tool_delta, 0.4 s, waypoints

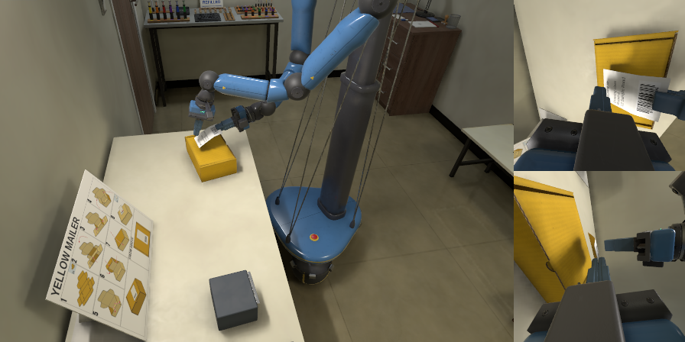R -144 782 1187, -89 22 -39, -20 -98 -9, 0. L -231 774 1147, -30 95 -5, 94 31 15, 0. Base. Camera 929, 1 65 76, 100 -2 0

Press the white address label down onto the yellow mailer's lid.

R500456514500500500501 L501507521501500499501 B500500500
